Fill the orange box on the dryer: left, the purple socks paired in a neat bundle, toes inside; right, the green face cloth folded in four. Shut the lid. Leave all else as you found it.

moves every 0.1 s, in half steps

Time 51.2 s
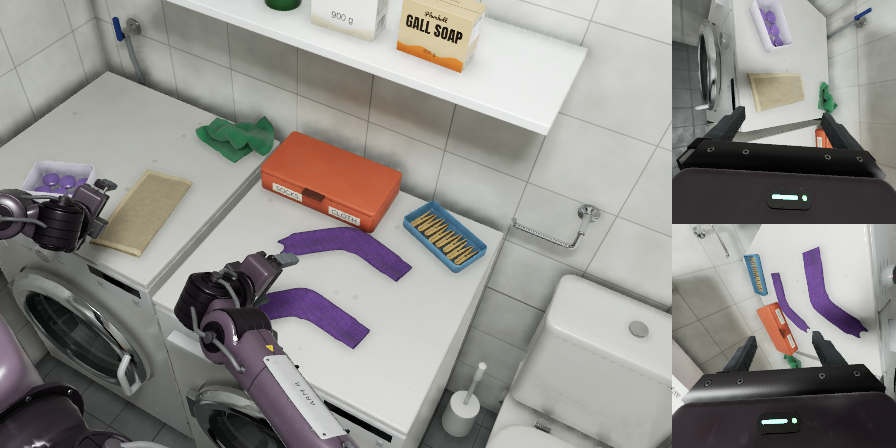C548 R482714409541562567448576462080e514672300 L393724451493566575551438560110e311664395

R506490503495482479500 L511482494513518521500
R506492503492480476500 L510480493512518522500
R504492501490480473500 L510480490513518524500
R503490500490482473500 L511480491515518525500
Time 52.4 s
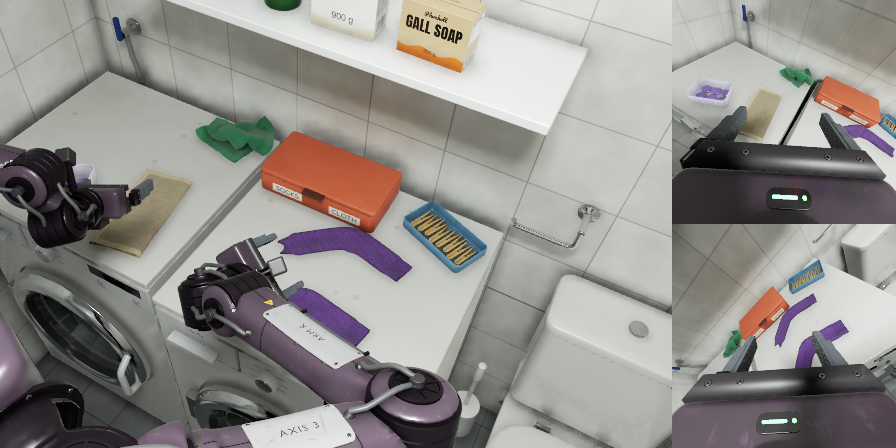C548 R485707412545551573556548432080e521647314 L408705453513549586599490491099e327640417

R503492500484480471500 L519482507496524516500e506428508
R501492499484480471500 L517480508497524514500e499436501
R501490499481476465500 L514482505499522513500e494452497
R503486503472466448500 L507490501499512507500
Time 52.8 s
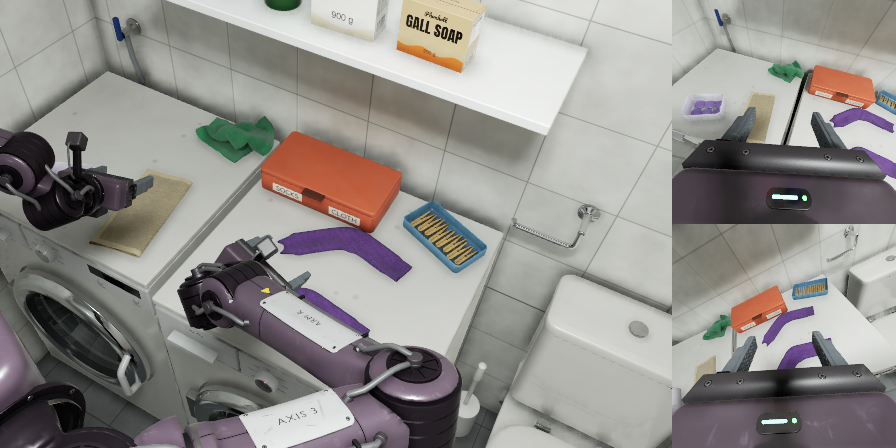C548 R486705413545549574577521440080e521642318 L411702454521553582597500475080e326627418

R504482504466460434500
R504482504463458429500
R504484504468464438500
R503492500482480466500
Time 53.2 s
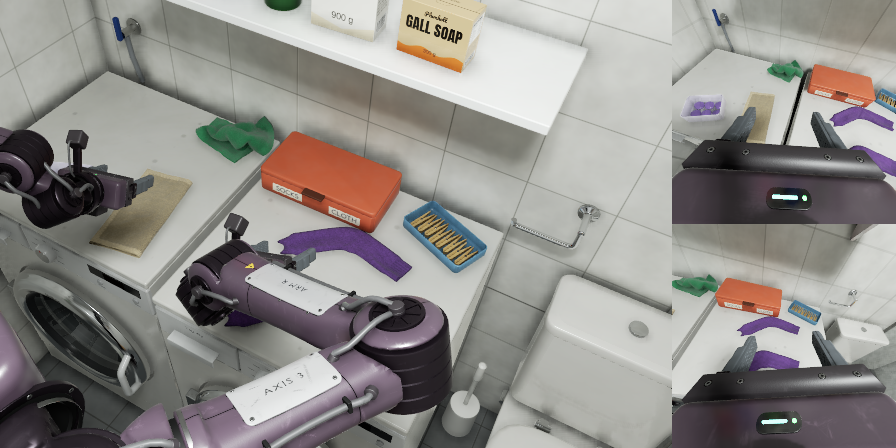C548 R486702415546546576588468466080e518632325 L411702455521553582597500475080e326627417

hold
R500498494
hold
hold
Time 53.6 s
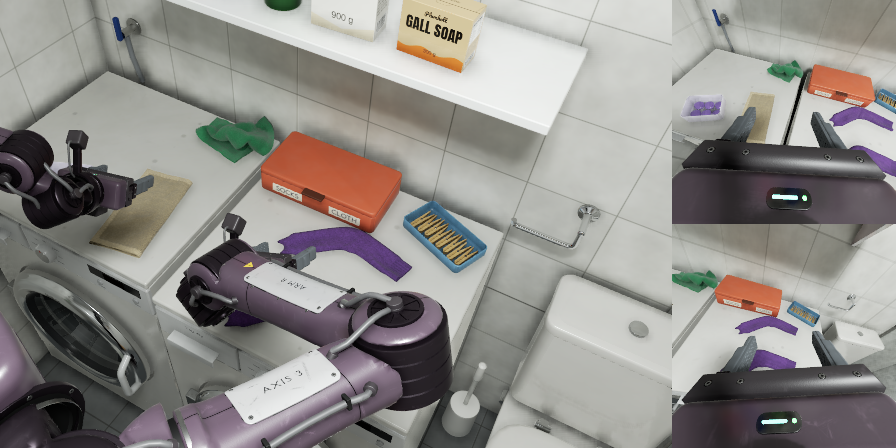C548 R486702414546546576588467466080e518631326 L411702454521553582597500475080e326627417

hold
R498498496 L500498497
L500496494
hold
hold
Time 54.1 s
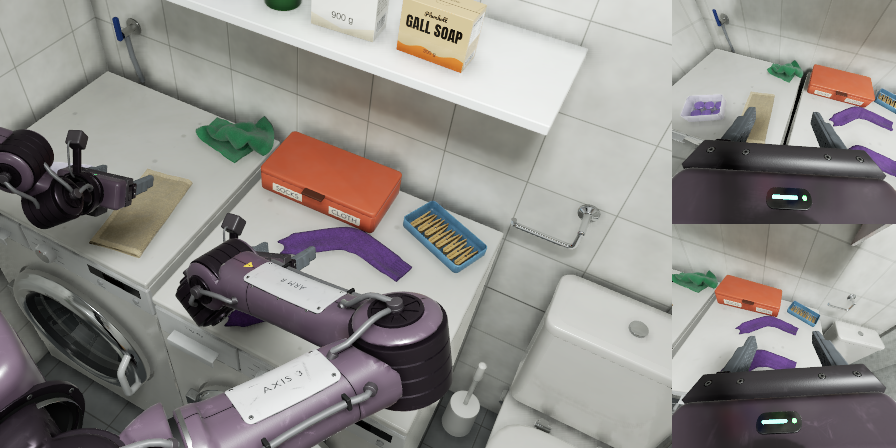C548 R486702414546546576588467466080e518631326 L411702454521553582597500475080e326627417

hold
B501500499
B507499495
B516497488
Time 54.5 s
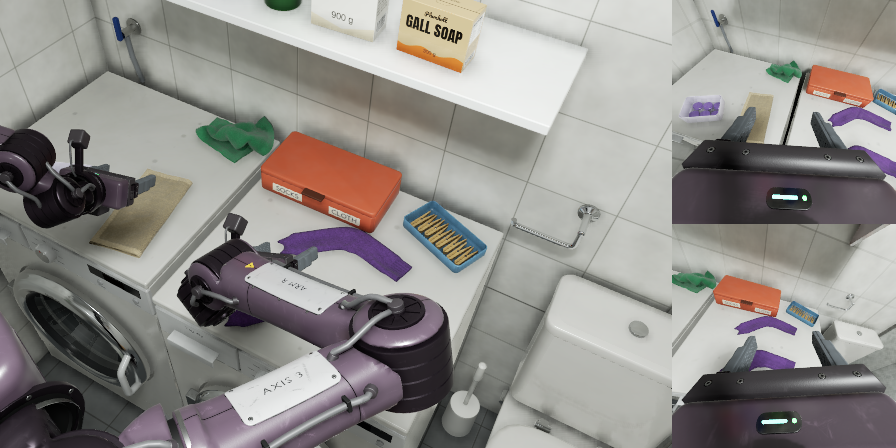C548 R488702414547545576588467465080e519631326 L413702455522553582597499474080e327627419

B525495481
B532494475
B538493471
B542492468
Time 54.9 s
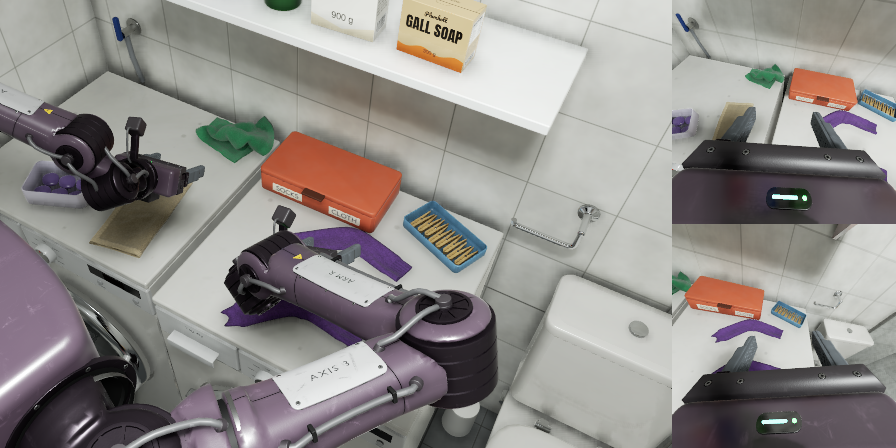C548 R508702418553546572585467459080e530630327 L437702464529553580594500466080e346627433

B544491467
B543491467
B541491468
B537492470
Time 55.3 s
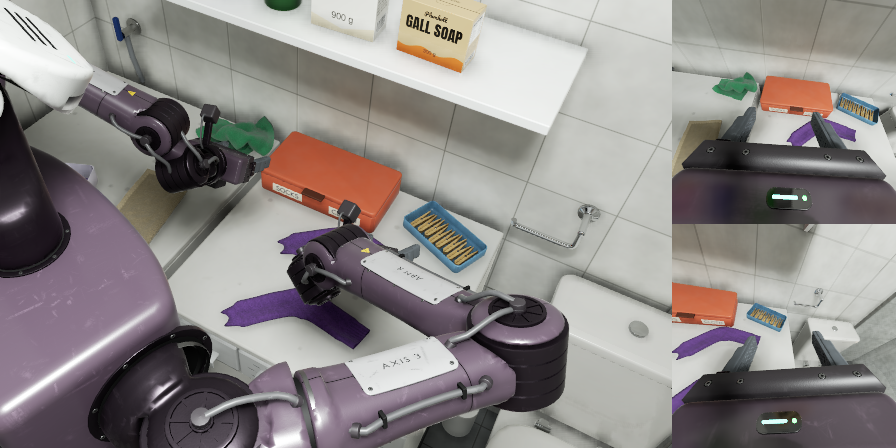C548 R533702419560546566580467450080e546631326 L467702472536553577590500457080e373627450

B532494475
B525495481
B516497488
B507499494
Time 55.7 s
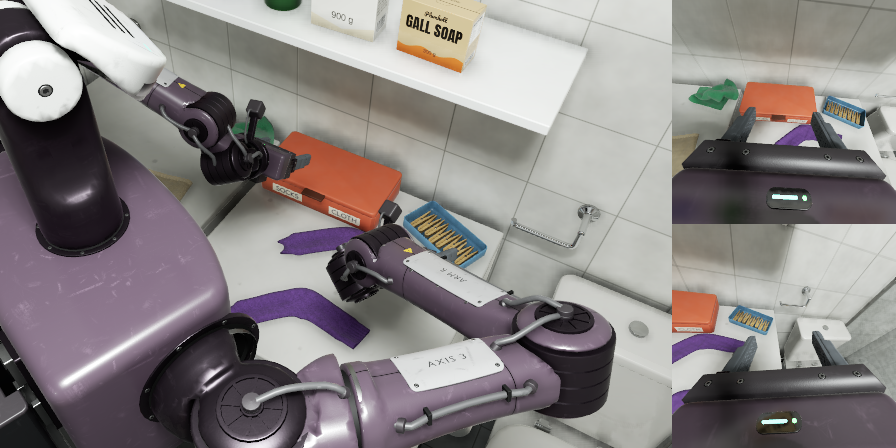C548 R546703419563546563578467446080e555631325 L483702475540553575588500453080e390627460

hold
hold
hold
hold
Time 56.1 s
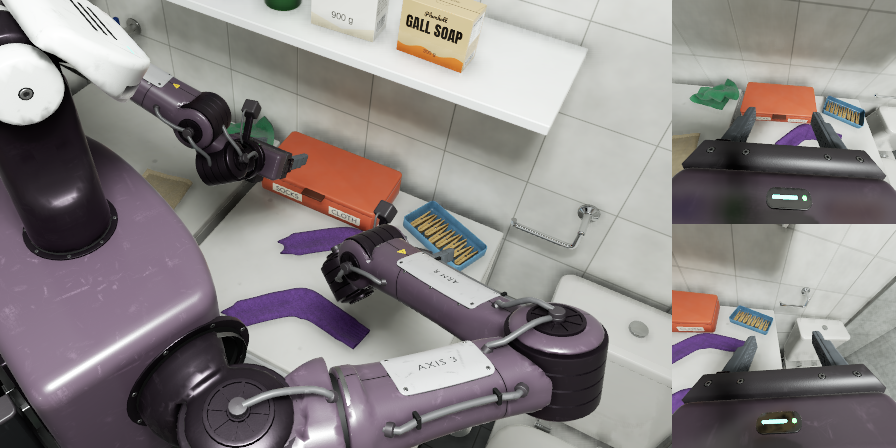C548 R544702418563545563578467446080e555631325 L481702475540553575588500453080e390627460

L507502501
hold
hold
hold
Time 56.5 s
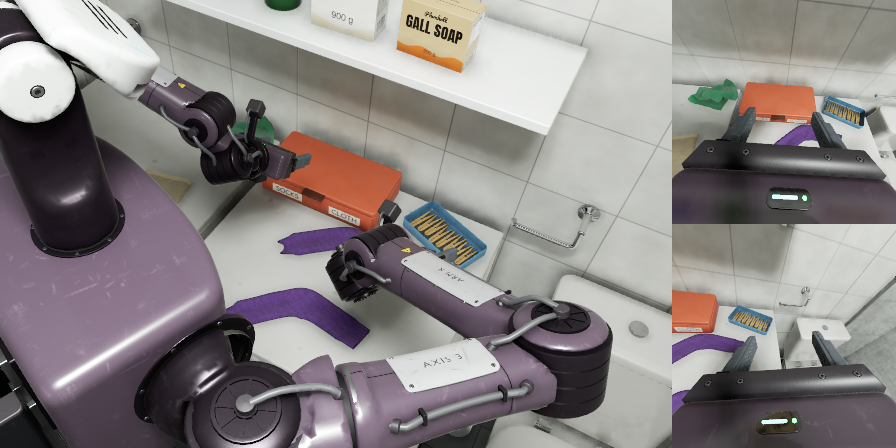C548 R546702419563546563578467446080e555631325 L483702475540553574588500452080e391627460

hold
hold
R500504497 L500504497
R501514499e499510504 L501514499e507516501
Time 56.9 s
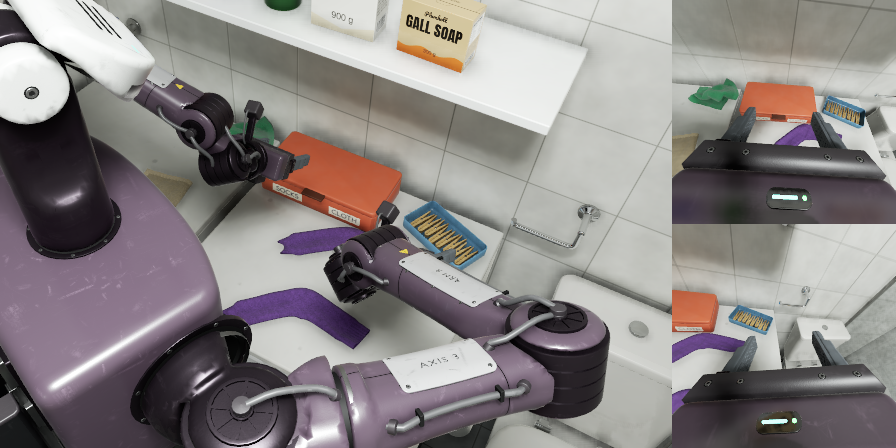C548 R545703418563546563578467446080e555631325 L482702475540553575588500453080e391627460

R501524499e499528501 L501526499e504532501
R500536497e500540500 L500536497e501542501
R498544496e499538504 L498544496e504540501
R498550496e497536509 L497550497e509538503
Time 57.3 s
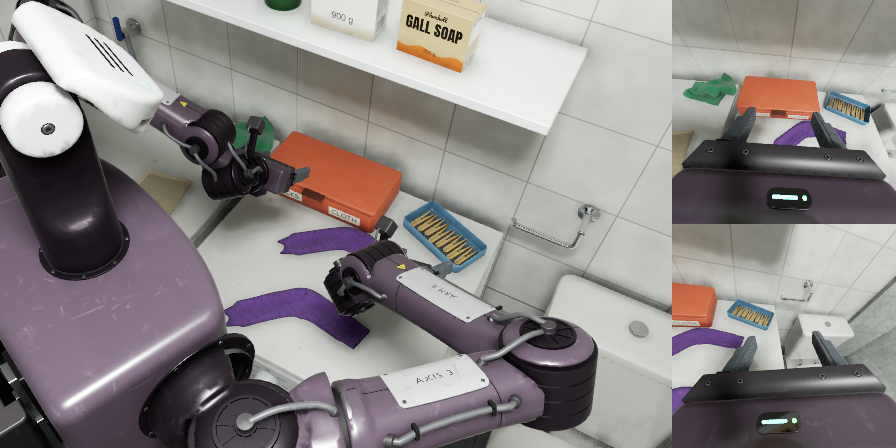C548 R545711418563546563578467446080e555639325 L482711475540553574588500453080e391635460

R499546499e499536507 L499548499e507540501
R500544497e499538504 L500542497e504540501
R498538496e499538501 L500536497e504540501
R497536497e500536503 L500536497e504540501
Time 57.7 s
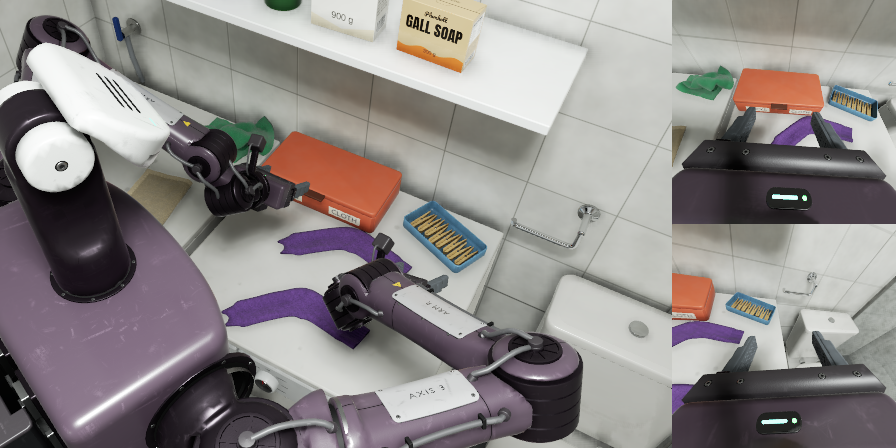C548 R545722418563546563578467446080e555647326 L483722475540553575588500452080e392643460

R498534496e500536503 L498536496e503538500
R500536497e500536503 L497536497e504538501
R499538499e500538503 L499538499e504540501
R500538497e500538503 L500538497e504542501
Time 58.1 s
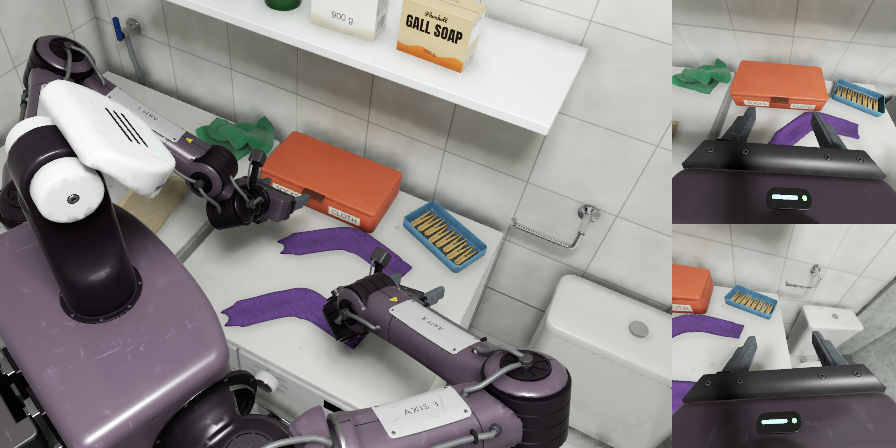C548 R545731418563546563578467446080e555656326 L482731475540553575588500453080e392652460

R498540496e500538503 L500540497e504542501
R498538496e499538501 L500536497e503540500
R500538497e500538503 L499536499e503540500
R499536499e500538503 L500538497e503542500
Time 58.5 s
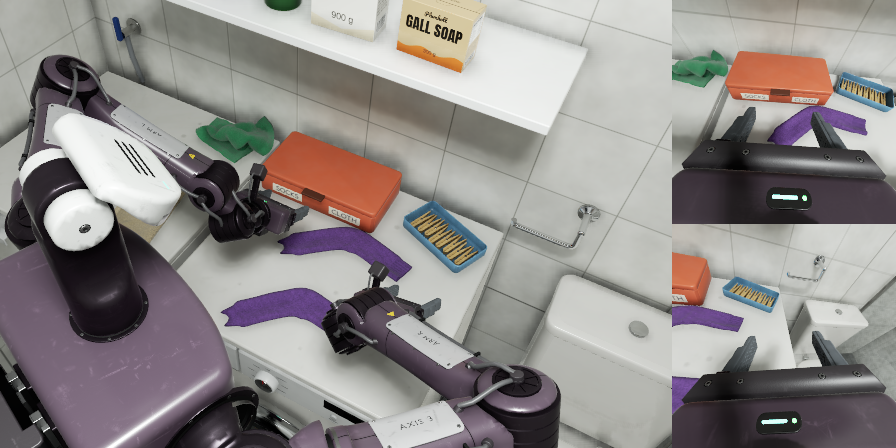C548 R545739418563546563578467446080e555665326 L482739475540553575588500452080e392661460

R499534499e499536501 L500536497e504540501
R500528497e501536499 L497528497e501538501
R500518497e501532496 L500516497e499534499
R498506496
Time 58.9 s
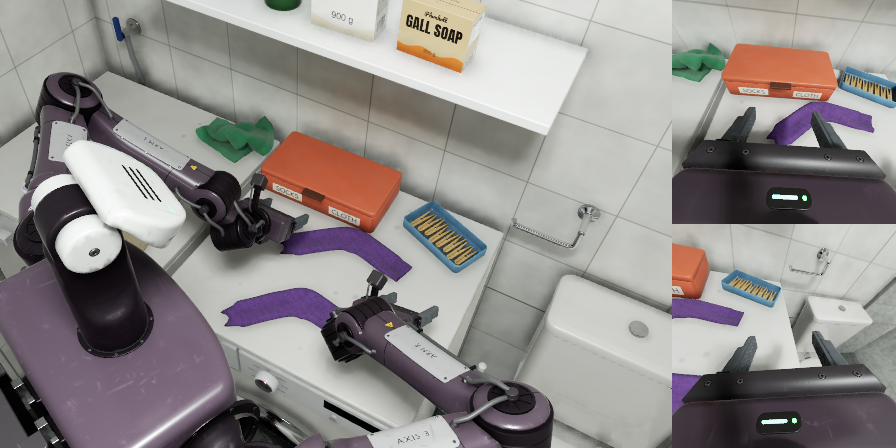C548 R545745419563546563578467446080e555673325 L482745475540553575588500452080e391669460

L498500496
hold
hold
hold
L513518524506500497500
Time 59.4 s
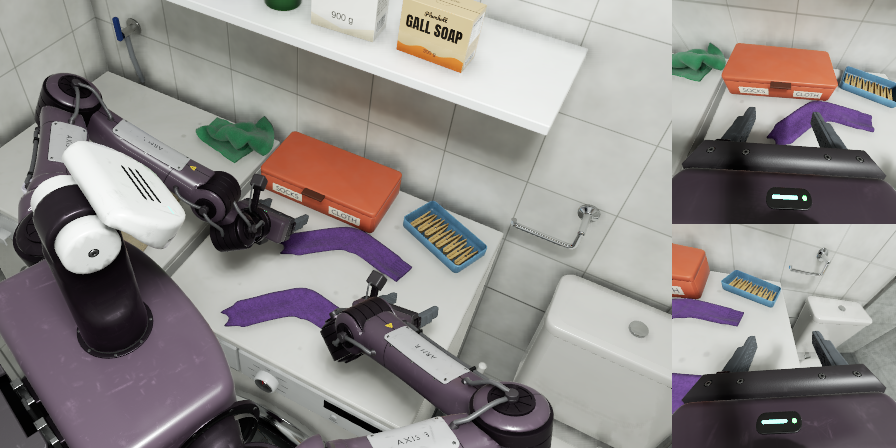C548 R545745418563546563578467446080e555674325 L482745475540553575588500453080e391670460

L524536550510498496500
L528544566514498494500e568484510
L533550573515498493500e571504507
L531548574515500493500e564526506
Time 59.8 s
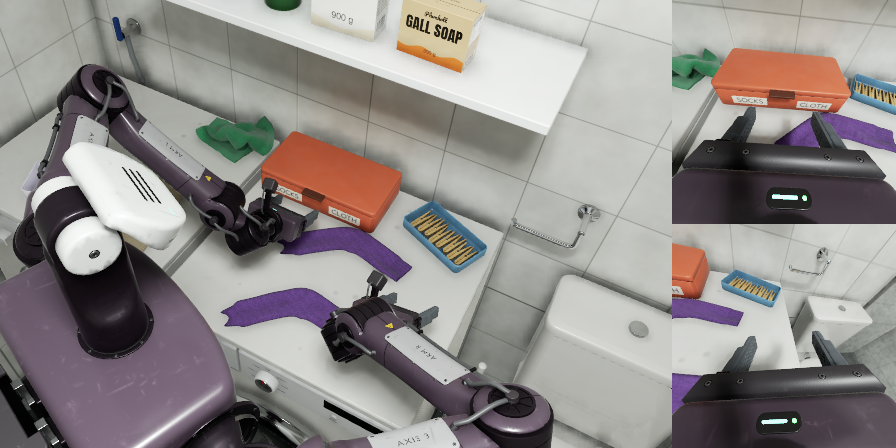C548 R545745418563546563578467446080e555674325 L488755489541544580589500454080e404666462

L530540564513500493500e547542503
L524532553508500494500e528546502
L519524543e513540498
Re499496504 L515514528e504530498
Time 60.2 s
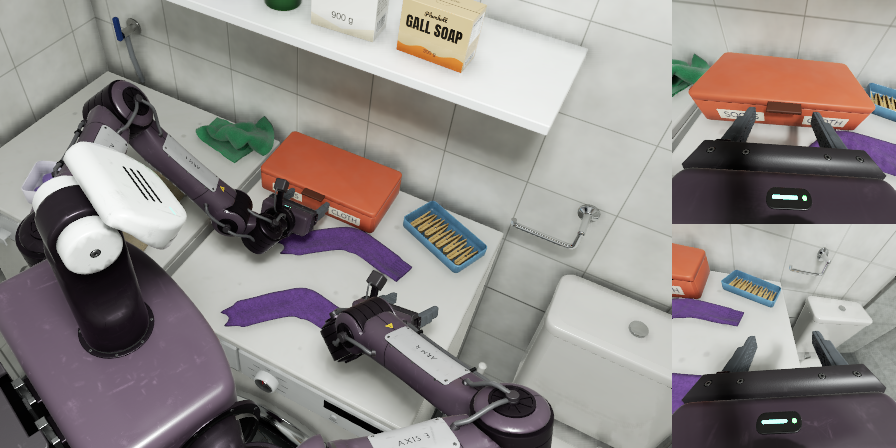C548 R545745418563546563578467446080e555674324 L494762502543538582589500454080e410675462

L507504513
hold
hold
L498498496500500500472
R500498497
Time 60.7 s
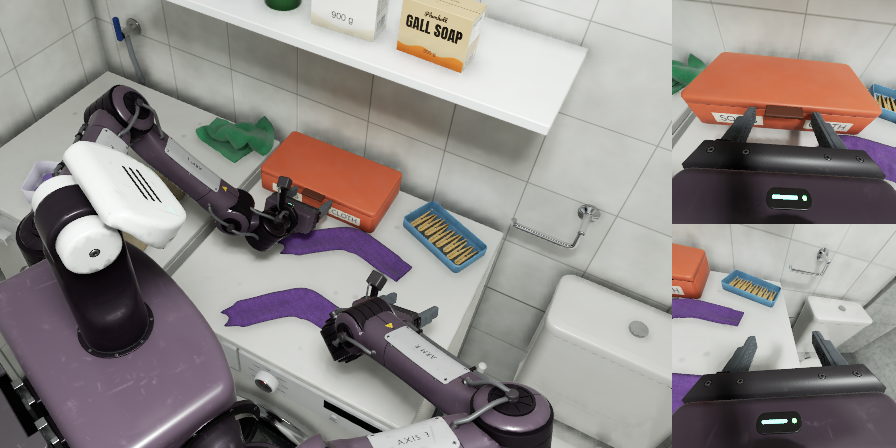C548 R545745418563546563578467446080e555674325 L495763504543538582589500454080e410676462

hold
hold
hold
hold
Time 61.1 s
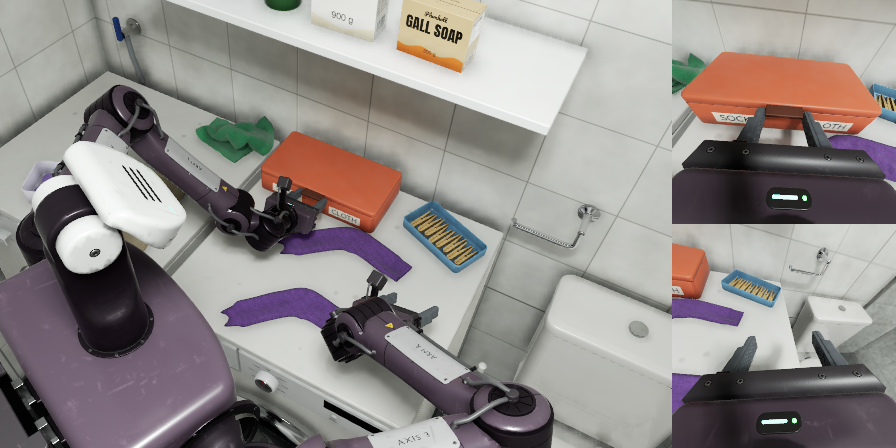C548 R545745418563546563578467446080e555674325 L495763504543538582589500454054e410676462

L500498497501500501497
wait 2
L500484497503500500500e489504497
L501468499e477506500
L503450503504500498500e466504498
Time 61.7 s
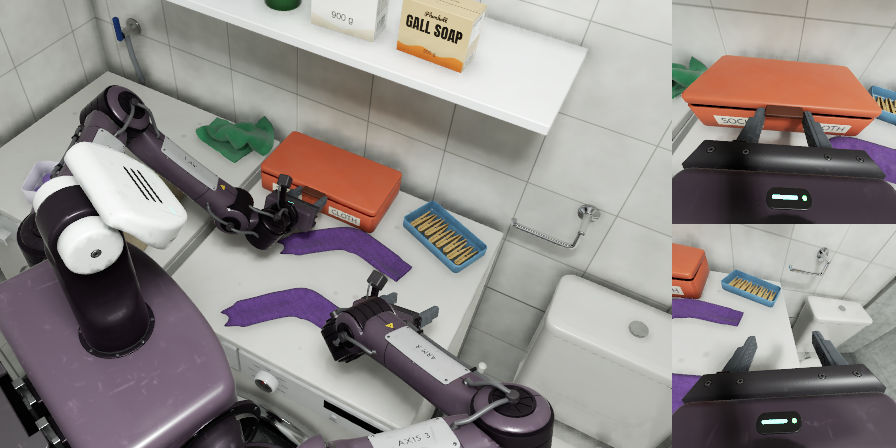C548 R546745419563546563578467446080e555674325 L495760504543537582589501454054e407677462

L506436508507500496500e465504496
L510424518507500496500e467500499
L515416528507500496500e473492499
L522412541510500496500
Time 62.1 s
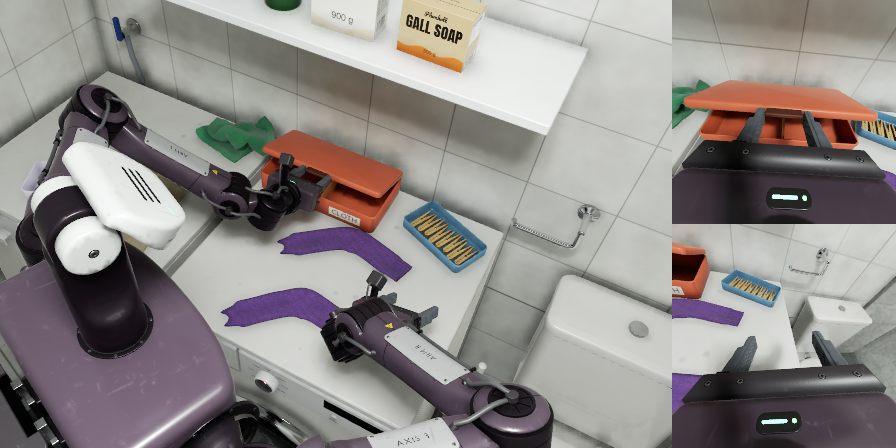C548 R545745418563546563578467446080e555674325 L497745508544533584589500454054e399676461

L528416549510500496500
L531424557510500496500
L535432564508500497508
L537444569507498496506
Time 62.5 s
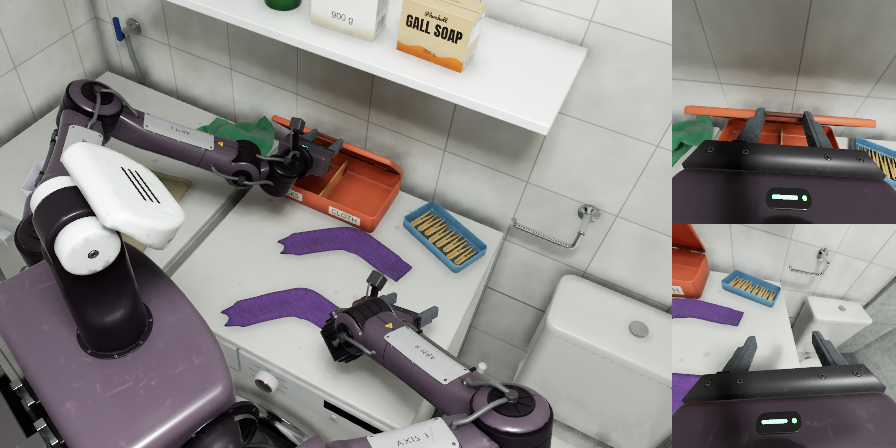C548 R545745418563546563578467446080e555674325 L504728520545526586589500454054e399673462

L538454570508500497500
L537466569510500496500
L534476563507498496500
L528486552506500497500
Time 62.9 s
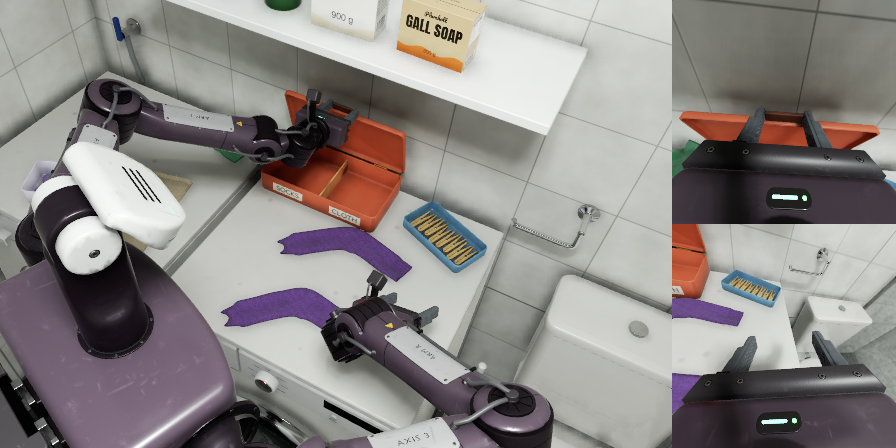C548 R545745418563546563578467446080e555674325 L512721536545521587589500454054e408673462

L523492542506500497500
L518494531506500497508
L512496520504500498521
L504498507
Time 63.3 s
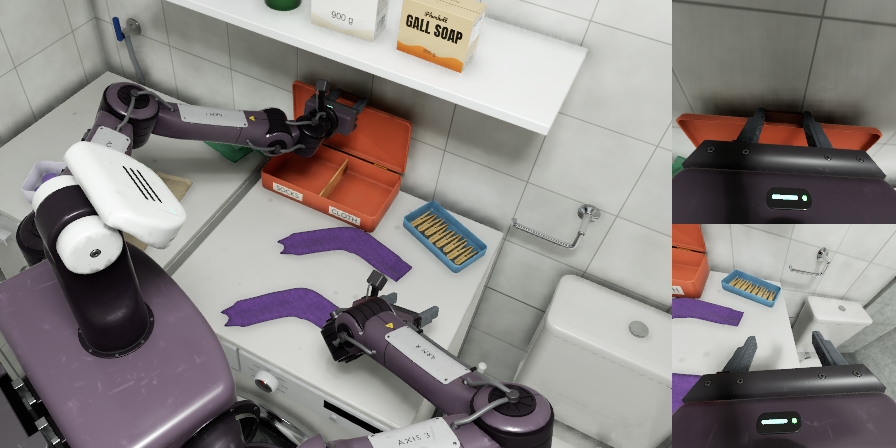C548 R545745418563546563578467446080e555674325 L516720544546518587589500454054e414675462

L500498500
hold
hold
hold
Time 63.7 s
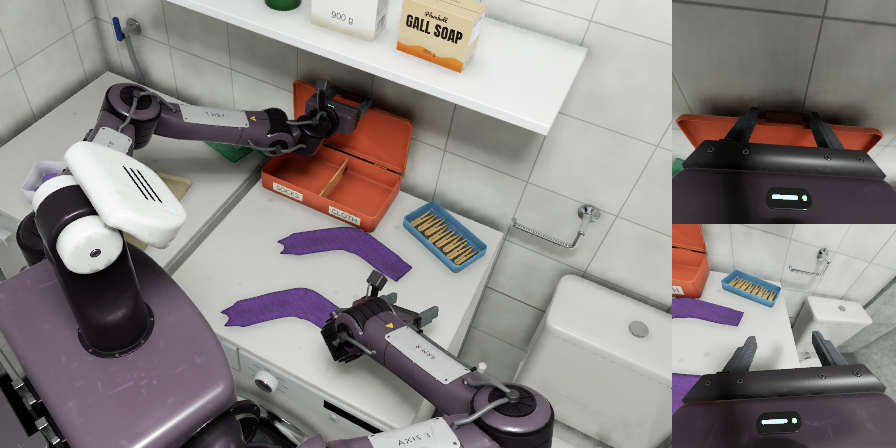C548 R545745418563546563578467446080e555674325 L516720544545517587589500454075e414675462

L479492455496500502500
L457488415490498502500e438480504
L444494396477496498500e426488499
L445512392466494492500e435500496
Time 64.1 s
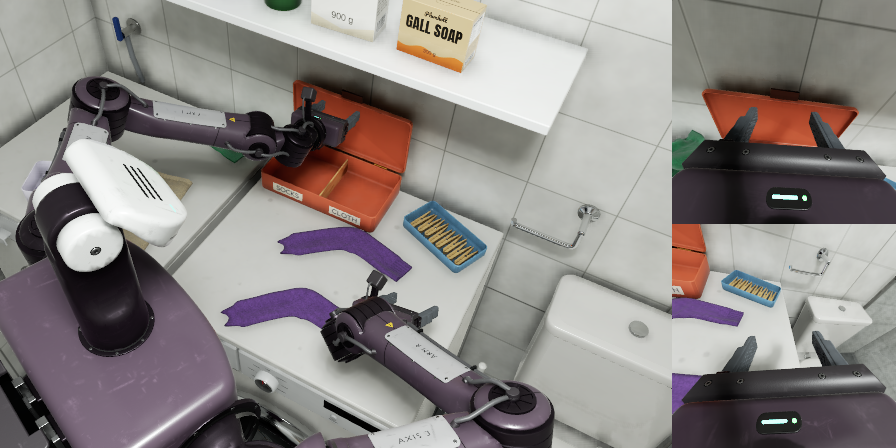C548 R545745418563546563578467446080e555673325 L507720527544528585589493456075e402672462

L447528391457490490500
L450534391453488488500
L448536389452484490500
R500500492503500506465 L445534389453482491500
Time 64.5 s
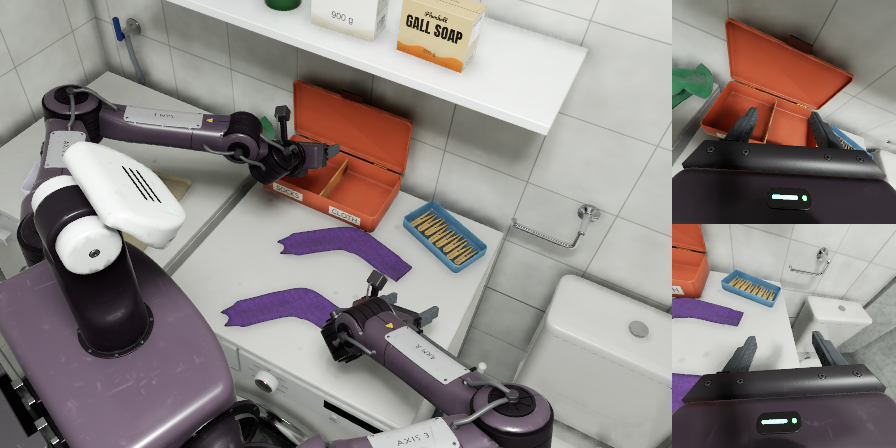C548 R545745418563546563578468446080e555674325 L497727503540552576591473470075e391675460

R499508460513500535500 L446532395455480492500e504504501
R498514426525502566500 L448532401457478492470
R497514408530504584500 L453532396456472491500
R494514405530504593500 L451538389450464488500e523492508
